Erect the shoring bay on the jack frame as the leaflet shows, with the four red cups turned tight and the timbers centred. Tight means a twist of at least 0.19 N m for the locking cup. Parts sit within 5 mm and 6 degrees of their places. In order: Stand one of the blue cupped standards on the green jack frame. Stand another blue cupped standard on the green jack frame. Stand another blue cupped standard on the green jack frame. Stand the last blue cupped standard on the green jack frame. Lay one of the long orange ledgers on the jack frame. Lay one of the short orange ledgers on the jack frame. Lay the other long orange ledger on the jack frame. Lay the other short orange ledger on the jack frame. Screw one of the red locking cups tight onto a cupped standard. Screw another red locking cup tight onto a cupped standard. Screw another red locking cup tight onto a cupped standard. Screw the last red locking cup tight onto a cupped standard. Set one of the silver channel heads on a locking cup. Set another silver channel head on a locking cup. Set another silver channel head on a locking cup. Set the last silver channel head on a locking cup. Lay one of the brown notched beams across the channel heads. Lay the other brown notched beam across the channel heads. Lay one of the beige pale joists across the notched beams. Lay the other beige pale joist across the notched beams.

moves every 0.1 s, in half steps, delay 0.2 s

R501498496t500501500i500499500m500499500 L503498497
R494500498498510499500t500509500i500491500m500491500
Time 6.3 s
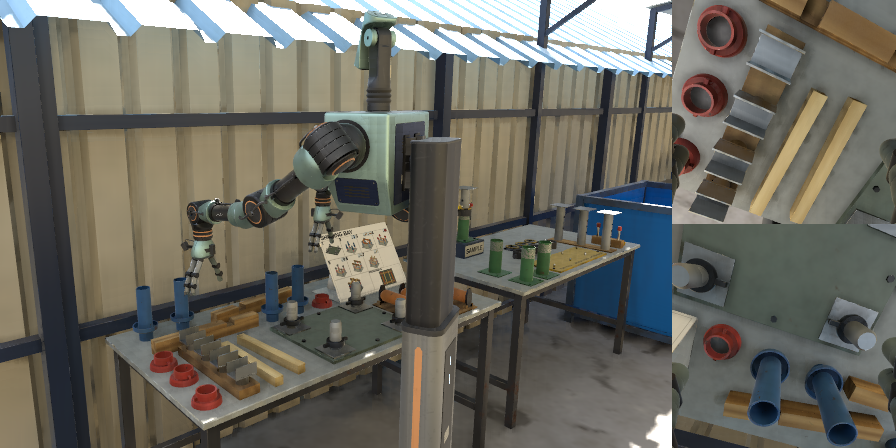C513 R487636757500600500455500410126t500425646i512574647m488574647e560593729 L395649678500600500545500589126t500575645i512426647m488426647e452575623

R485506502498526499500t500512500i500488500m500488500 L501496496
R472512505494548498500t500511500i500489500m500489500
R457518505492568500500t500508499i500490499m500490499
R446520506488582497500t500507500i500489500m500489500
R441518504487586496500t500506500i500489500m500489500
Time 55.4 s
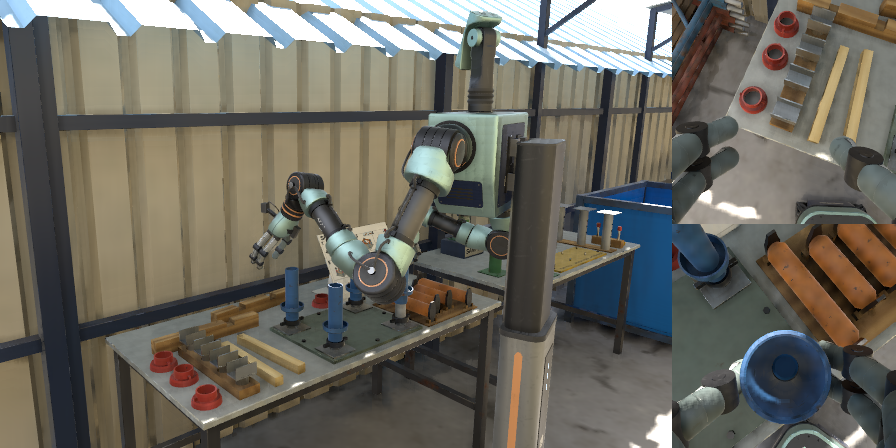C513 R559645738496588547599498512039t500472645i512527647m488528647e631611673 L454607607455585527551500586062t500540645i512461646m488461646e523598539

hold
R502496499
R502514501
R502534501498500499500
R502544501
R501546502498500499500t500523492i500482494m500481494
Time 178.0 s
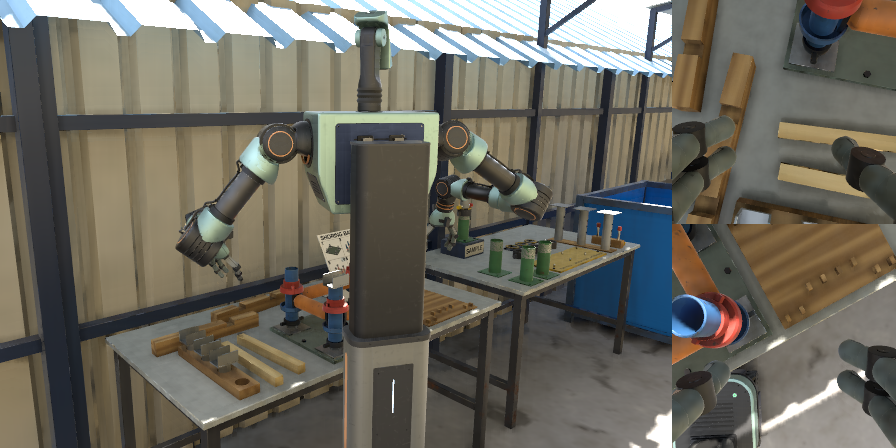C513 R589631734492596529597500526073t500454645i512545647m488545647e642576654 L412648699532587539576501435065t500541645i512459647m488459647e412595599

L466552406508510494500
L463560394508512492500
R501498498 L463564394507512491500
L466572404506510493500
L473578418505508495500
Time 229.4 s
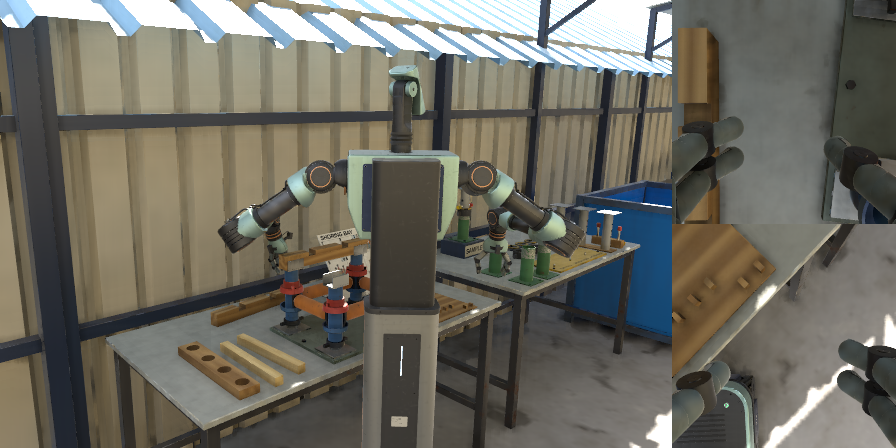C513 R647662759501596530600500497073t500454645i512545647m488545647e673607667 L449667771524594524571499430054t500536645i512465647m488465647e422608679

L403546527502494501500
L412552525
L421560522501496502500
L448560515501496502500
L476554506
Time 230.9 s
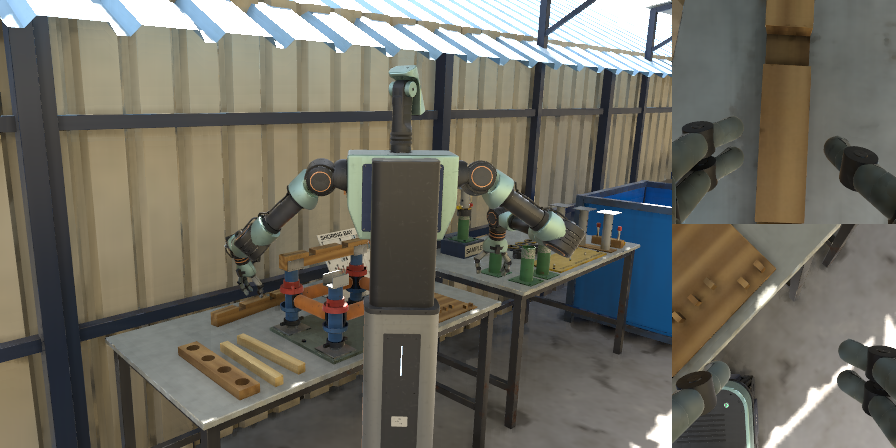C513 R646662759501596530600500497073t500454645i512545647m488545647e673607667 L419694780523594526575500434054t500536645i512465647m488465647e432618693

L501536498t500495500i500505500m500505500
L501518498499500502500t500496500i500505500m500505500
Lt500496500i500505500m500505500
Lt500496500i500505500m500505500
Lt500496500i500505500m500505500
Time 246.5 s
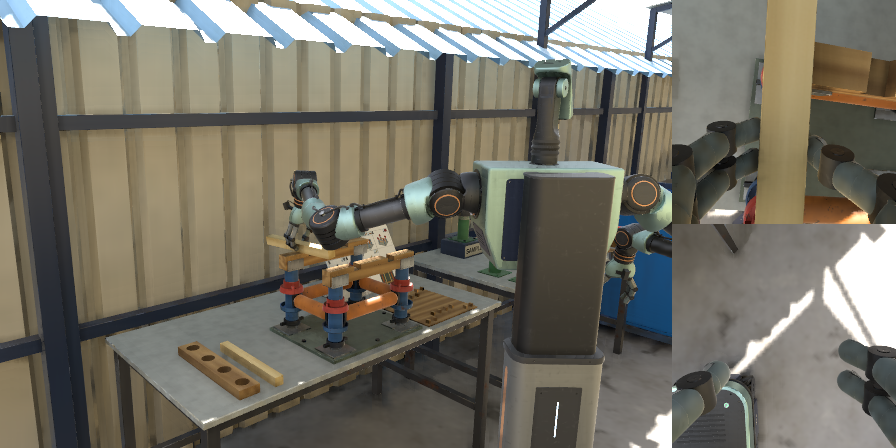C513 R726662687501596530600500498073t500454645i512545647m488545647e753607595 L471624716490595528570486570024t500520645i512480647m488479646e495590625

L588518520505506495500
L555526513503504497500
L526528505502502499500
L508518500
hold
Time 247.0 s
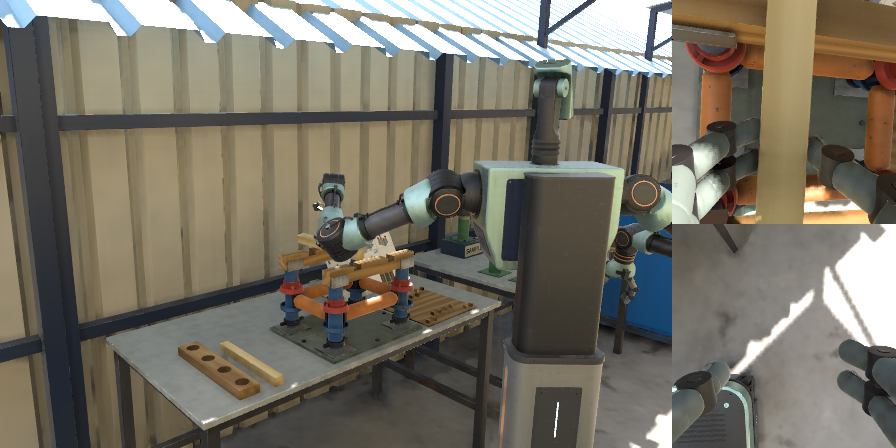C513 R726662687501596530600500498073t500454645i512545647m488545647e753607595 L494628722494594534573481565024t500520645i512480647m488479646e501599628

L501498496
hold
L501498498
L501508498
L501518498
L499516496498500501500
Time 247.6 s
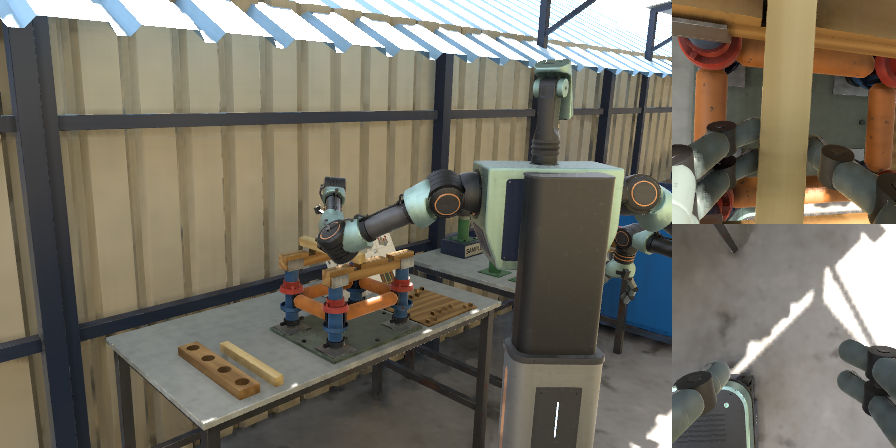C513 R726662687501596530600500498073t500454645i512545647m488545647e753607595 L495630722494594534573481565024t500520645i512480647m488479646e501601627

L499506496495500505500t500473488i500525490m500523491
L501502496490500514500
L502504499484500519500
L506508502484500519500
L506510502488500513500
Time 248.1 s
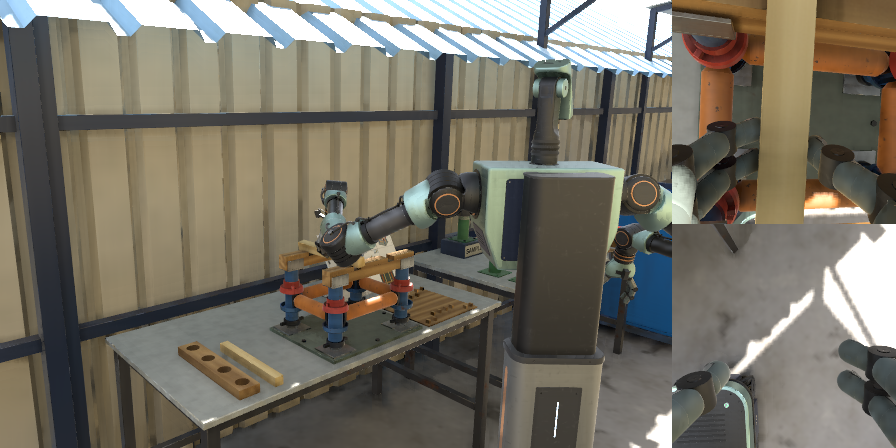C513 R726662687501596530600500498073t500454645i512545647m488545647e753607595 L494633722490595530574487566024t500520645i512480647m488480646e504604629

L504510499493500509500
L502508499
hold
hold
L501498498
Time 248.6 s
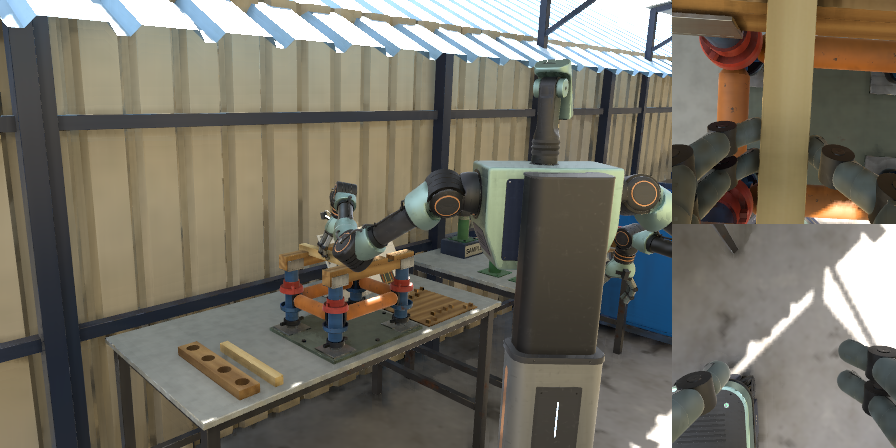C513 R726662687501596530600500498073t500454645i512545647m488545647e753607595 L495636722480596521575501566024t500521645i512480647m488480646e512610636

hold
Lt500479491i500519493m500517494
Lt500493497i500507498m500506498
L501496498t500501500i500499500m500499500
Lt500502500i500498500m500498500
Lt500503500i500497500m500497500
L501496498t500504500i500496500m500496500
L501492498t500508500i500491500m500492500
L501472498i500493499
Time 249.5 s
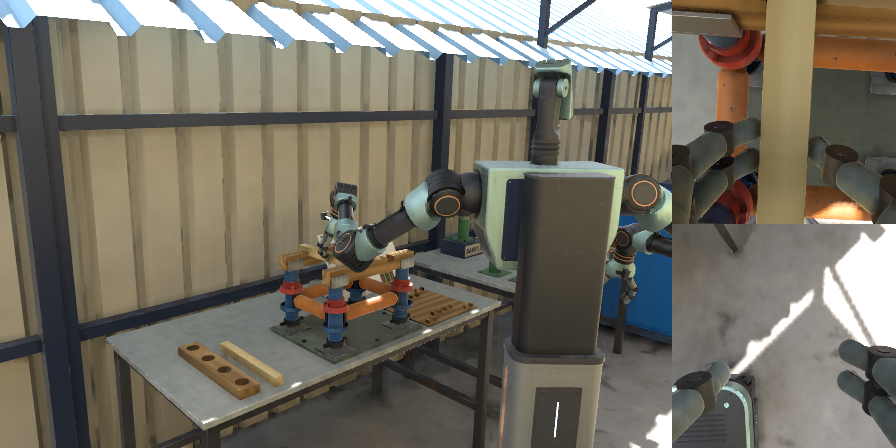C513 R726662687501596530600500498073t500454645i512545647m488545647e753607595 L495637722480596522575501566029t500523645i512477647m488477646e512610636

L499450498t500503500i500497499m500497500
L495438495504502501500
L494442492506504500500i500501500
L494462492504504499500
hold
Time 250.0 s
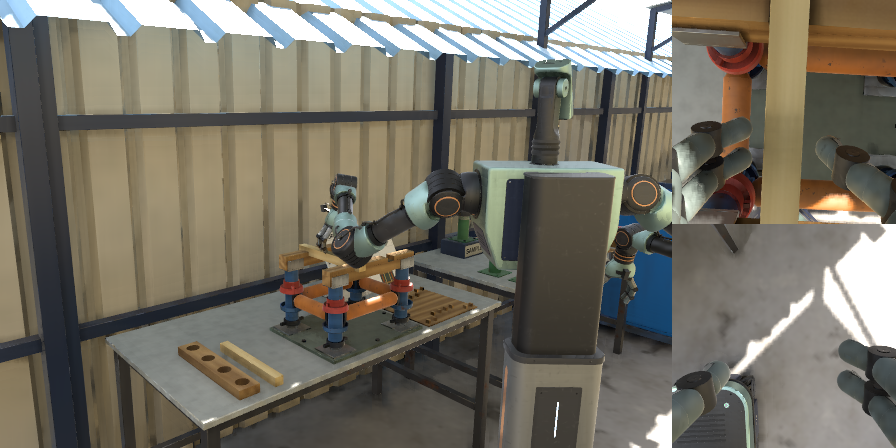C513 R726662687501596530600500498073t500454645i512545647m488545647e753607595 L495628723480595523575500566042t500530645i512471646m488471646e510607637

hold
hold
hold
hold
hold
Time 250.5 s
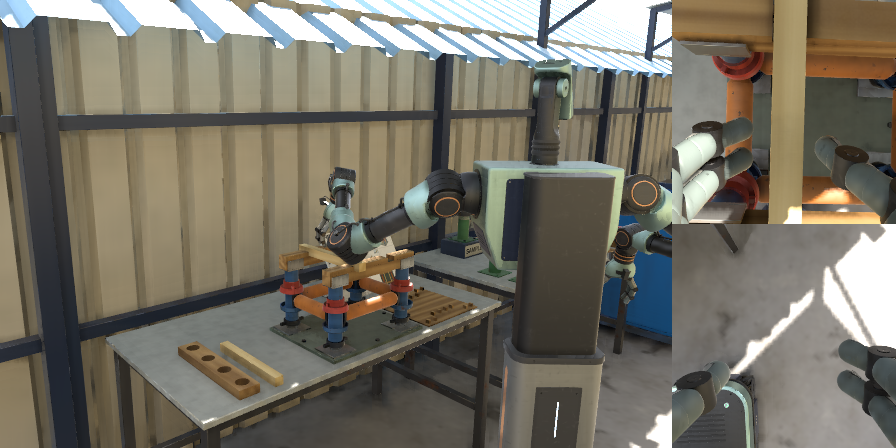C513 R726662687501596530600500498073t500454645i512545647m488545647e753607595 L494623722481595525576499564041t500530645i512471646m488471646e508604637

hold
B500502504
B501508517
B503516535
B504522551
B504526559
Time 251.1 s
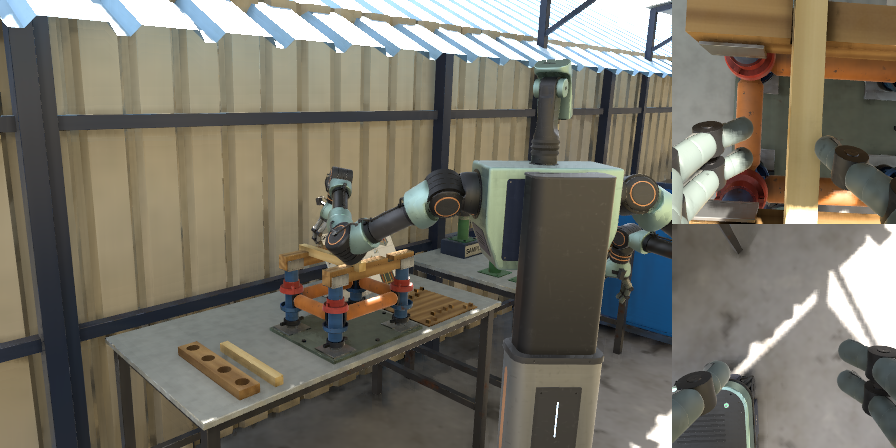C513 R721662690499595530600501501073t500454645i512545647m488545647e752607598 L488623717479595524574499567041t500530645i512471646m488471646e506604634

B504529563
B503527559
B502521548
B502513532
B501506515
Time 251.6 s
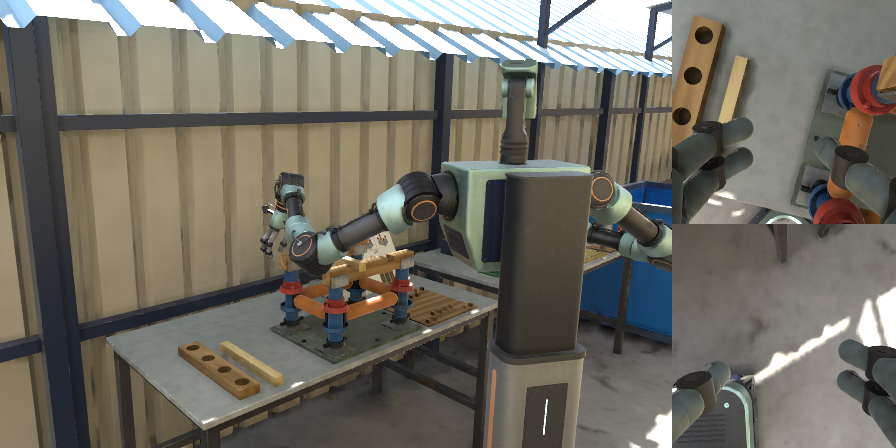C513 R680662710494596529597500523073t500454645i512545647m488545647e733607625 L447624686475595519558499581041t500530645i512471646m488471646e484604609

L510494501
hold
hold
hold
hold
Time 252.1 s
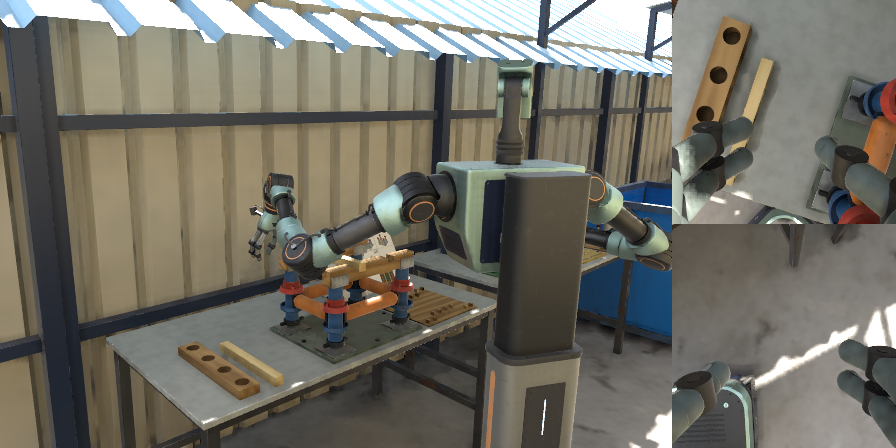C513 R674662712492596528596500527073t500454645i512545647m488545647e726607632 L442623679474595518555499584041t500530645i512471646m488471646e479604601

L494522490500504500500
L493546481500508500500
L487576472498512499500
L481598464500514500500
L476614458500516500500
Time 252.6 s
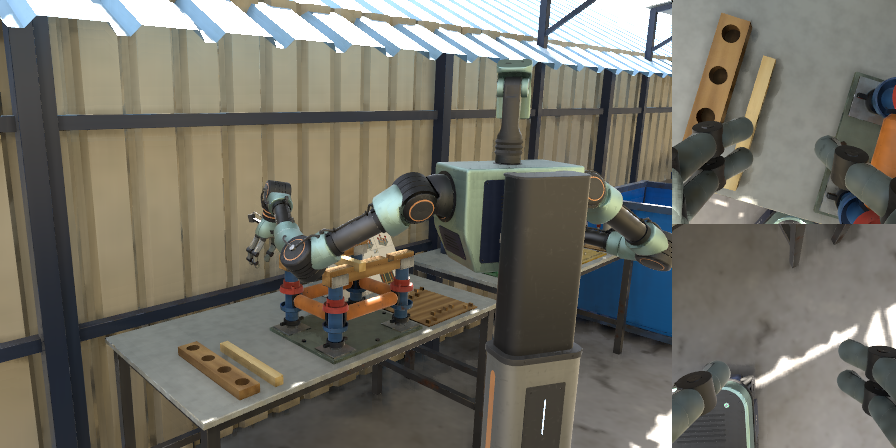C513 R673662712492596528596500527073t500454645i512545647m488545647e726607632 L440630677475595519558499581041t500530645i512471646m488471646e479605597

L476618458498518499500
L478620461498518499500
L481618464500516500500
L484616467500514500500
L486614469500512500500
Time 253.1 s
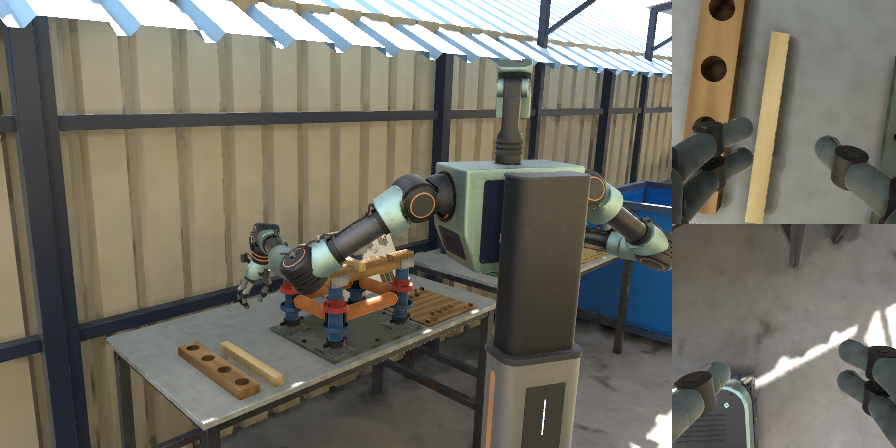C513 R673662712492596529596500527073t500454645i512545647m488545647e726607632 L434662667479595521570500572041t500530645i512471646m488471646e480607583

L491588481500508500500
L496562491
L501530498
hold
L501498498
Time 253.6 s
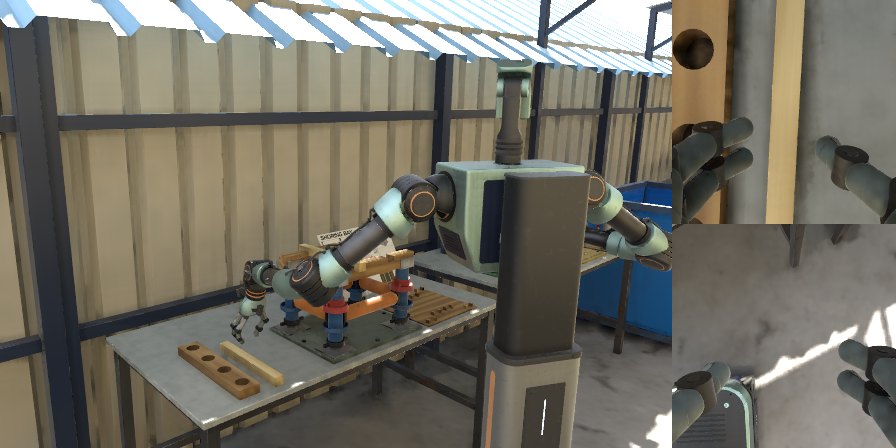C513 R673662712492596529596500527073t500454645i512545647m488545647e726607632 L431686662481596522575500566041t500530645i512471646m488471646e486615583

hold
L501500498
L502516499
L502538499
L501562498
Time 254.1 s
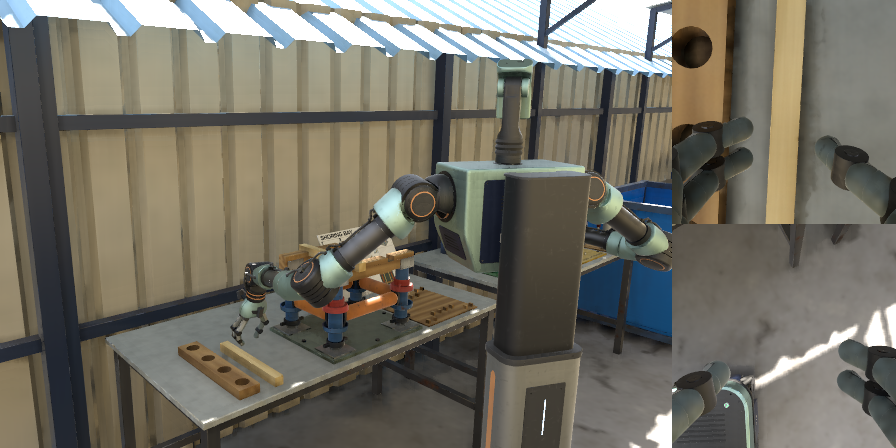C513 R673662712492596529596500527073t500454645i512545647m488545647e726607632 L431687662480596522575500566041t500530645i512471646m488471646e486616584

L501578498t500496500i500504500m500504500
L502568499m500505500
L502550499t500496500i500504500
L501524498t500496500i500504500m500505500
Lt500496500i500504500m500505500
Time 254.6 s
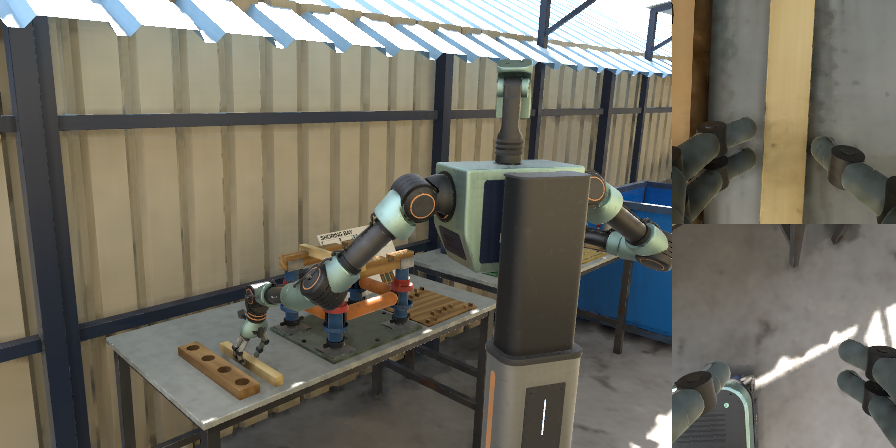C513 R673662712492596528596500527073t500454645i512545647m488545647e726607632 L431704661481596522575500566035t500527645i512474646m488474646e492621592

Lt500496500i500504500
Lt500501500i500504500m500505500
Lt500501500i500504500m500499500
Lt500499500i500501500m500501500
Lt500486496i500507498m500508497
Lt500476491i500515495m500517494
L502496499t500470486i500521491m500523491
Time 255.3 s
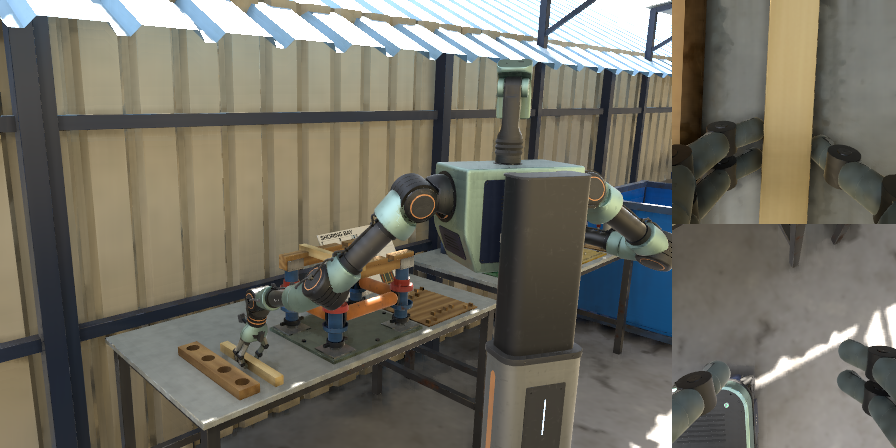C513 R673662712492596529596500527073t500454645i512545647m488545647e726607632 L431706661480596522575500566029t500525646i512480647m488479647e493622594

L501478498i500522491
L502456501i500523491m500524491
L511430511502502501500
L527410524502502499500
L537392537503502497500
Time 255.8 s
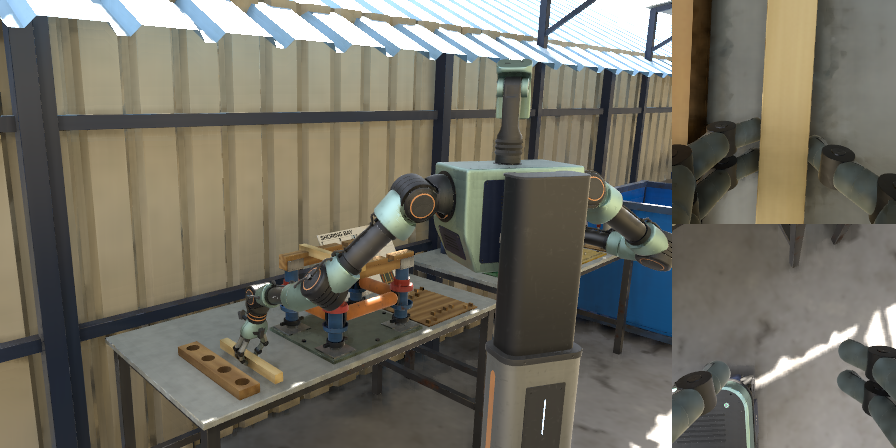C513 R673662712492596528596500527073t500454645i512545647m488545647e726607632 L431702662480596522575500566024t500521645i512480646m488480646e492621591

L545384546505504495500
L548380551505504495500
L550380551505504495500
L552384554505504495500
L553386556505506497500
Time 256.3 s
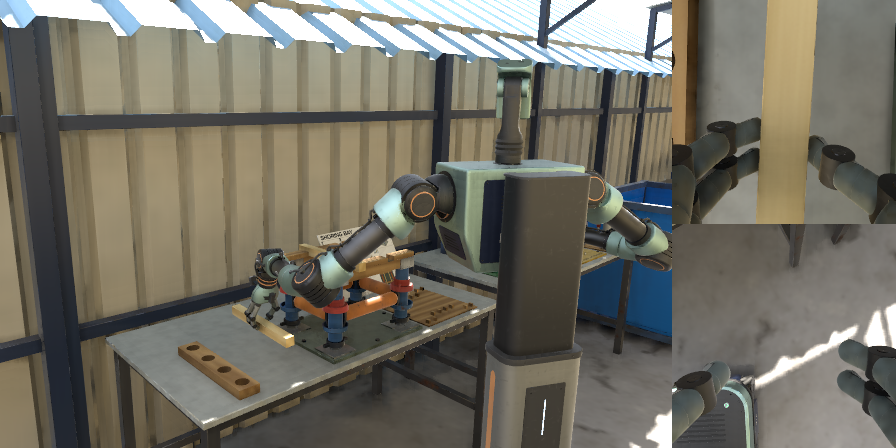C513 R673662712492596529596500527073t500454645i512545647m488545647e726607632 L441675672483595526577496564024t500521645i512480646m488480646e486616585

L554386561507506496500
L554388561505504495500
L555394565505504495500
L561398573505506495500
L565416580505506495500
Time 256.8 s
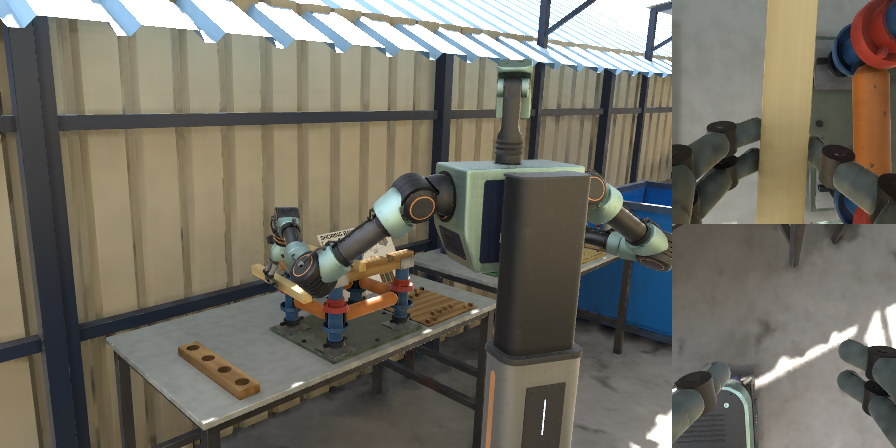C513 R673662712492596529596500527073t500454645i512545647m488545647e726607632 L455645687487594531579490561024t500521645i512480646m488480646e486614597

L572432591504504495500
L578456594503502497500
L585470598503500497500
L593480592501496496500
L601482586501494496500
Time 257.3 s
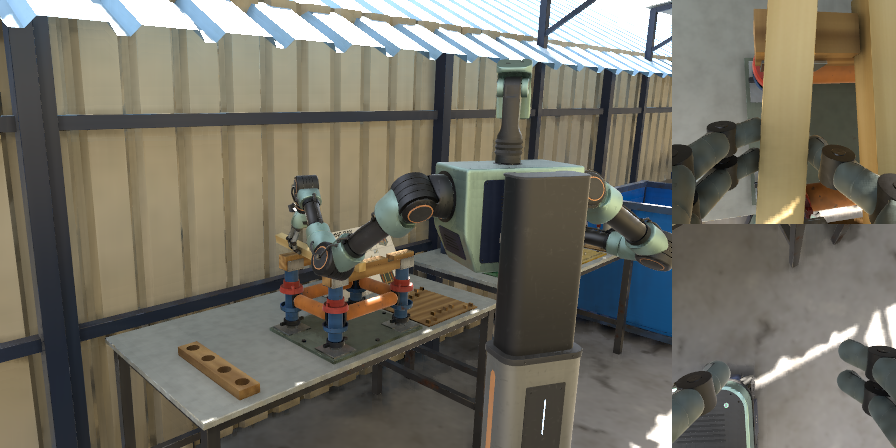C513 R673662712492596529596500527073t500454645i512545647m488545647e726607632 L474625711493593536581485557024t500521645i512480646m488480647e500614627

L607488577501494496500
L613492573501494496500
L612500568501492498500
L611508564501492498500
L593516553501494498500
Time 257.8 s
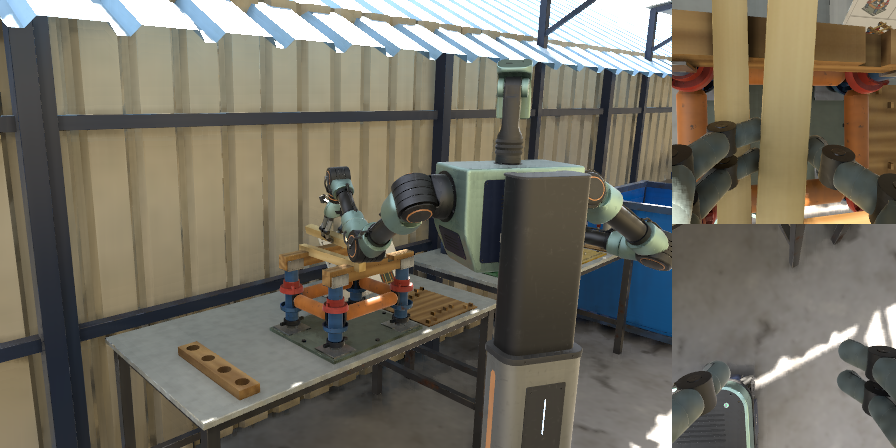C513 R674662712492596528596500527073t500454645i512545647m488545647e726607632 L501622734495593535577482560024t500521645i512480646m488480647e524608648

L574520541501494498500
L544526522
L519526507
L504518499
hold
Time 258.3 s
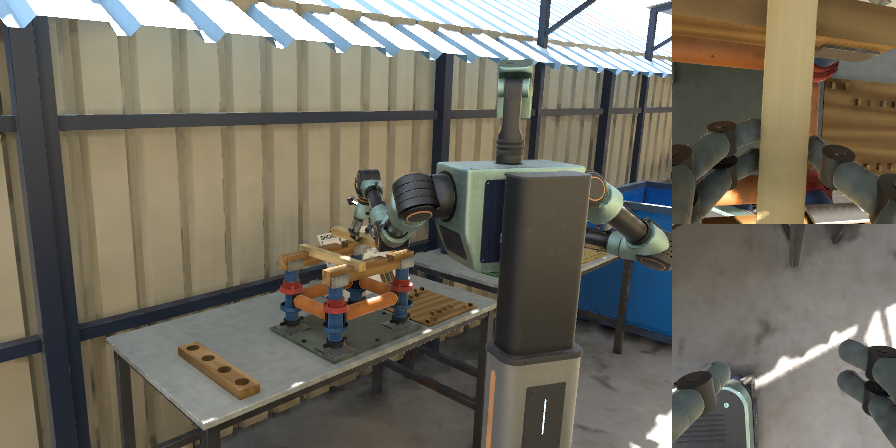C513 R674662712492596528596500527073t500454645i512545647m488545647e726607632 L524627748494594534574481565024t500521645i512480646m488480647e540602655

hold
hold
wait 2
L495496495
hold
hold
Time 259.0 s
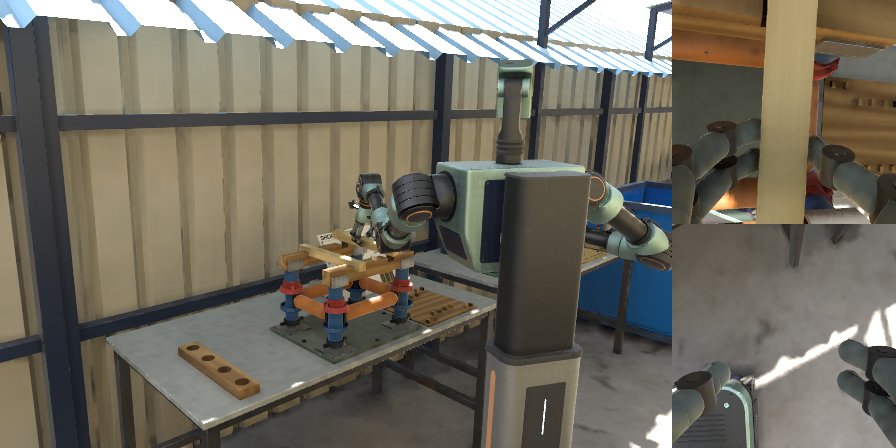C513 R674662712492596528596500527073t500454645i512545647m488545647e727607632 L525630748494594535574481565024t500521645i512480646m488480647e541603655

hold
L501508498
L501518498499498498500
L497516495498498501500
L493506494495500505500
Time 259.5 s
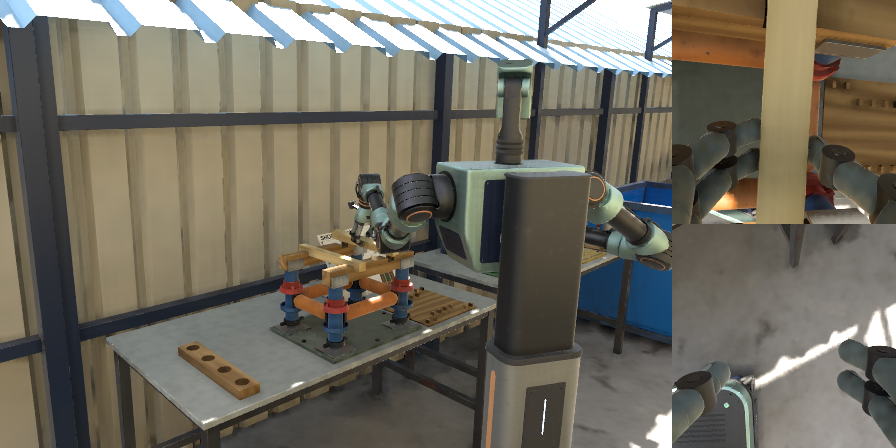C513 R674662712492596528596500527073t500454645i512545647m488545647e727607632 L524631748494594535574481565024t500521645i512480646m488480647e541604654

L499502498489500511500
L502502501484500519500
L504508501486500519500
L502510499490500514500
L501510498494500507500
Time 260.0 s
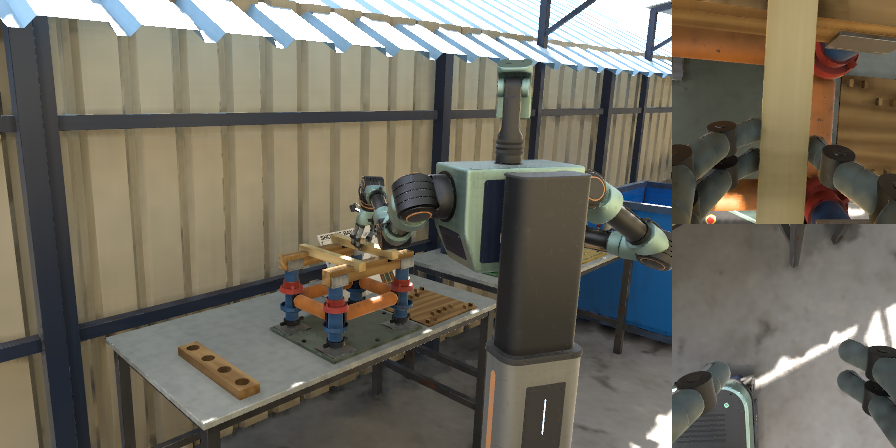C513 R674662712492596529596500527073t500454645i512545647m488545647e727607632 L524634748487595527574492567024t500521645i512480646m488480647e543600657

L501508498
hold
L501500496
hold
hold
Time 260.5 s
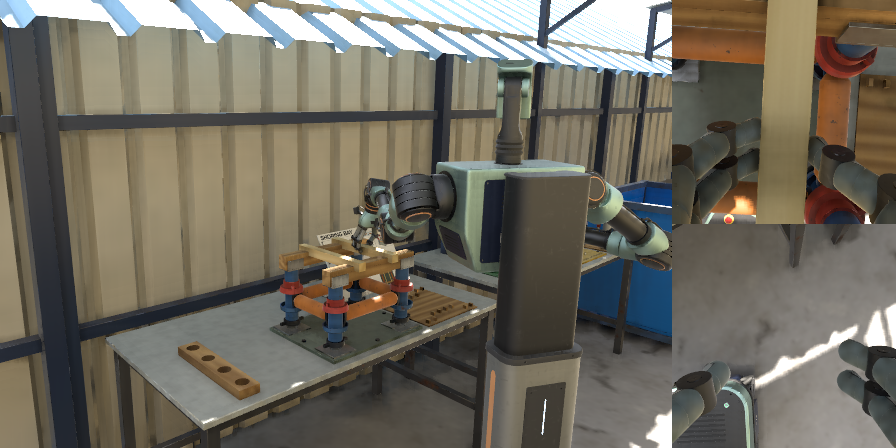C513 R674662712492596528596500527073t500454645i512545647m488545647e726607632 L524637749480596522574500567024t500521645i512480646m488480647e544597658

L499498498
hold
Lt500486495i500512496m500513496
Lt500499500i500501500m500501500
L499496498t500501500i500499500m500499500
Lt500502500i500497500m500497500
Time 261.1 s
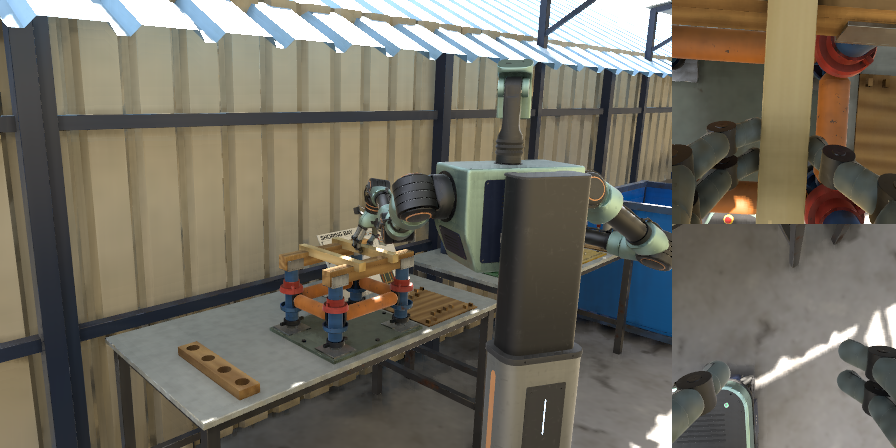C513 R674662712492596528596500527073t500454645i512545647m488545647e726607632 L525637749480596522574500567024t500521645i512480646m488480647e544597658

Lt500503500i500496500m500496500
Lt500508500i500491500m500491500
L499486496t500517500i500484500m500484500
L499468496t500523500i500478500m500478500
L493444496i500481500m500481500
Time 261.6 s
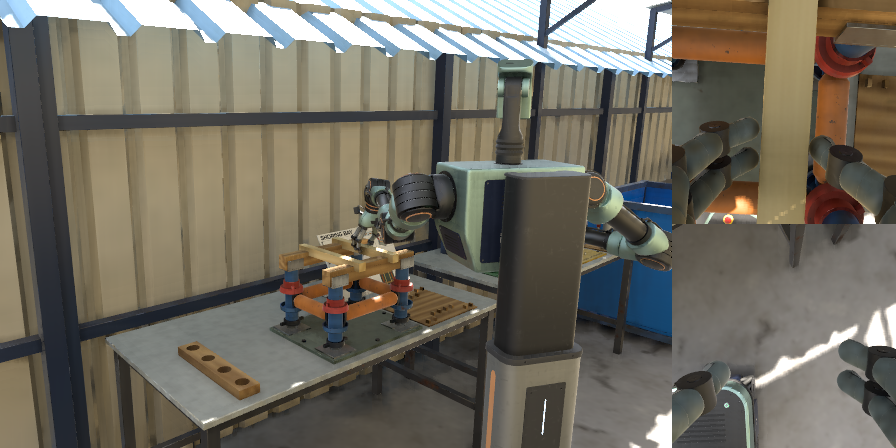C513 R674662712492596528596500527073t500454645i512545647m488545647e726607632 L525636749481596522574500567037t500528645i512473647m488473647e544597658

L482428491501500502500
L464424486505500505500
L445428481509500507500
L439446479508500508500
L449462482506500508500
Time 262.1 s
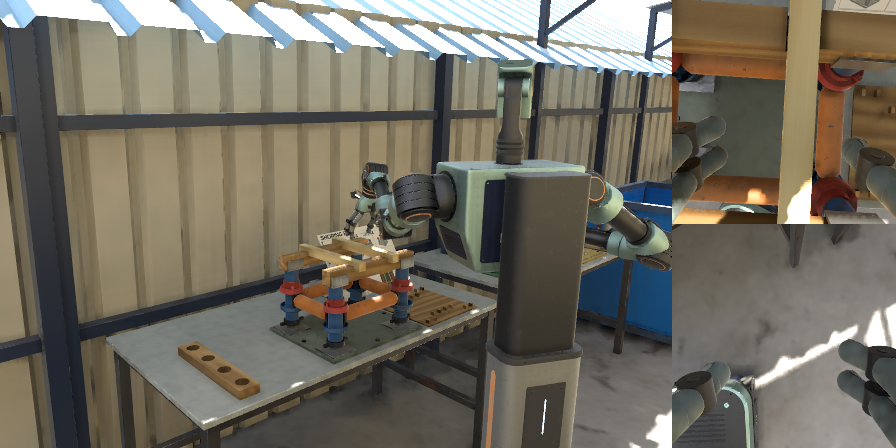C513 R674662712492596528596500527073t500454645i512545647m488545647e726607632 L520620747478594524575500567079t500548645i512453647m488453647e543594660

L466476487505500505500
hold
L497498497
hold
hold
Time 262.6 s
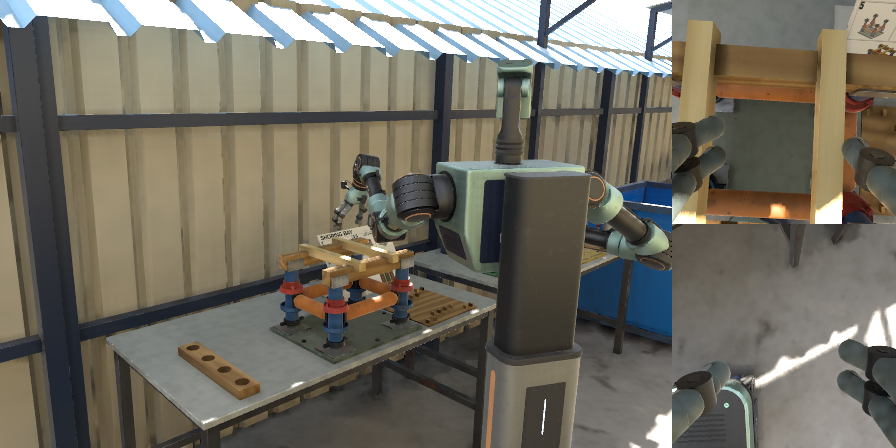C513 R674662712492596528596500527073t500454645i512545647m488545647e726607632 L510613745474592529575500567079t500549645i512452647m488452647e538596658

hold
hold
hold
hold
hold
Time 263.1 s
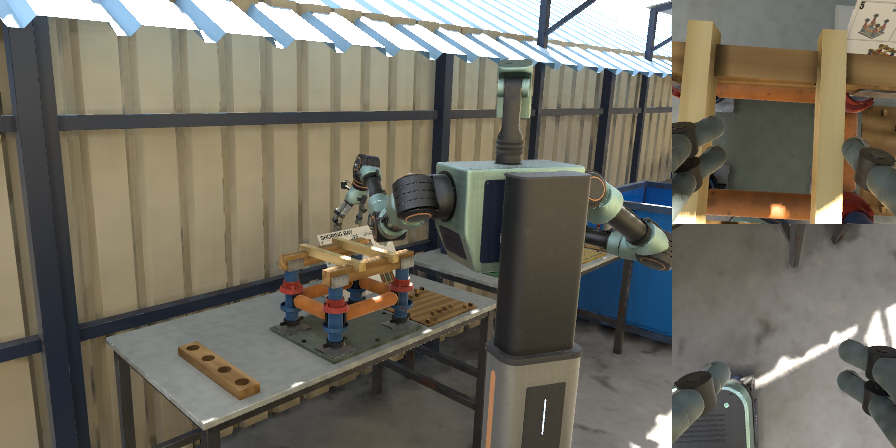C513 R674662712492596528596500527073t500454645i512545647m488545647e727607632 L510613745474592529574501567079t500549645i512452647m488452647e538596658

hold
hold
hold
hold
hold
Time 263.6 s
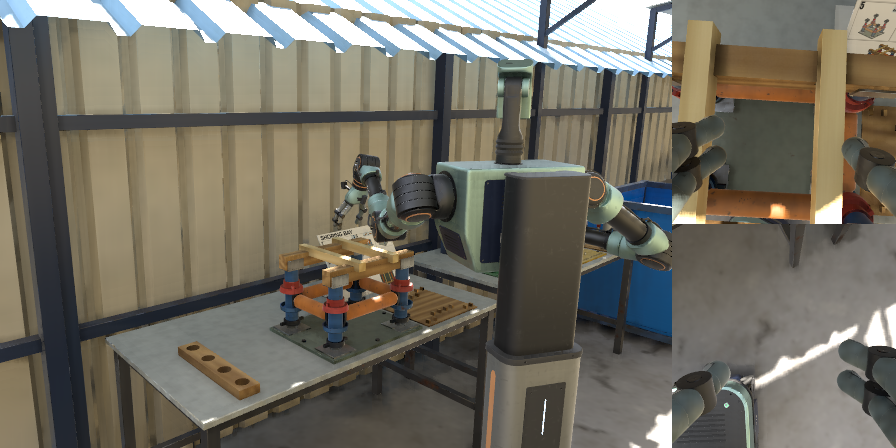C513 R674662712492596528596500527073t500454645i512545647m488545647e727607632 L510613745474592529574501567079t500549645i512452647m488452647e538596658

done
